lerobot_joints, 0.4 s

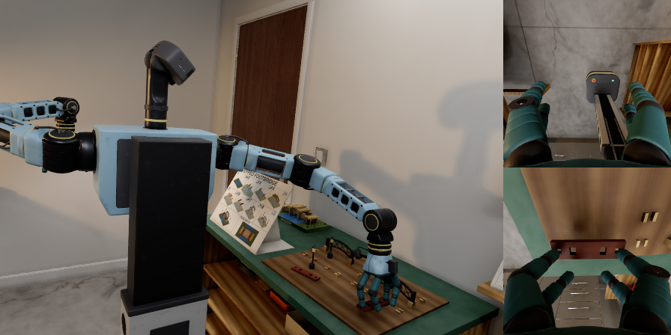R joints 103 117 92 62 88 64 93, -412 -499 73, -19 0 -98, -3 -100 0, 79, tips 18 -46 131, 19 49 131, -19 29 131, -19 -28 131. L joints 106 53 -92 107 -77 98 -35, 448 208 280, 0 0 -100, 0 -100 0, 112, tips 19 66 131, 19 -66 131, -19 -66 131, -19 66 131. Torso joints 774. Base. Camera -942 276 567, 84 -52 -18, -51 -86 9
{"right_j1.pos": 102.9, "right_j2.pos": 117.5, "right_j3.pos": 92.3, "right_j4.pos": 61.6, "right_j5.pos": 88.4, "right_j6.pos": 64.2, "right_j7.pos": 92.5, "right_grip.pos": 70, "right_thumb_x.pos": 18.4, "right_thumb_y.pos": -46.1, "right_thumb_z.pos": 130.8, "right_index_x.pos": 18.6, "right_index_y.pos": 48.8, "right_index_z.pos": 130.7, "right_middle_x.pos": -18.6, "right_middle_y.pos": 29.1, "right_middle_z.pos": 130.8, "right_ring_x.pos": -18.6, "right_ring_y.pos": -28.5, "right_ring_z.pos": 130.8, "left_j1.pos": 106.2, "left_j2.pos": 52.8, "left_j3.pos": -91.9, "left_j4.pos": 106.6, "left_j5.pos": -77.4, "left_j6.pos": 97.7, "left_j7.pos": -35.4, "left_grip.pos": 100, "left_thumb_x.pos": 18.6, "left_thumb_y.pos": 66.1, "left_thumb_z.pos": 131.1, "left_index_x.pos": 18.6, "left_index_y.pos": -66.1, "left_index_z.pos": 131.0, "left_middle_x.pos": -18.6, "left_middle_y.pos": -66.1, "left_middle_z.pos": 131.0, "left_ring_x.pos": -18.6, "left_ring_y.pos": 66.1, "left_ring_z.pos": 131.0, "t1.pos": 773.9, "forward.pos": 0.0, "left.pos": 0.0, "turn_left.pos": 0.0}

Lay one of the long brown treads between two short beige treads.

{"right_j1.pos": 102.9, "right_j2.pos": 116.6, "right_j3.pos": 92.3, "right_j4.pos": 62.8, "right_j5.pos": 88.5, "right_j6.pos": 64.0, "right_j7.pos": 92.3, "right_grip.pos": 57, "right_thumb_x.pos": 18.4, "right_thumb_y.pos": -33.3, "right_thumb_z.pos": 130.8, "right_index_x.pos": 18.6, "right_index_y.pos": 28.8, "right_index_z.pos": 130.7, "right_middle_x.pos": -18.6, "right_middle_y.pos": 28.7, "right_middle_z.pos": 130.4, "right_ring_x.pos": -18.6, "right_ring_y.pos": -28.1, "right_ring_z.pos": 130.4, "left_j1.pos": 105.9, "left_j2.pos": 52.0, "left_j3.pos": -92.1, "left_j4.pos": 105.5, "left_j5.pos": -77.6, "left_j6.pos": 97.6, "left_j7.pos": -35.8, "left_grip.pos": 100, "left_thumb_x.pos": 18.6, "left_thumb_y.pos": 66.1, "left_thumb_z.pos": 131.0, "left_index_x.pos": 18.6, "left_index_y.pos": -66.1, "left_index_z.pos": 131.0, "left_middle_x.pos": -18.6, "left_middle_y.pos": -66.1, "left_middle_z.pos": 131.0, "left_ring_x.pos": -18.6, "left_ring_y.pos": 66.1, "left_ring_z.pos": 131.0, "t1.pos": 773.9, "forward.pos": 39.7, "left.pos": -20.7, "turn_left.pos": 0.0}
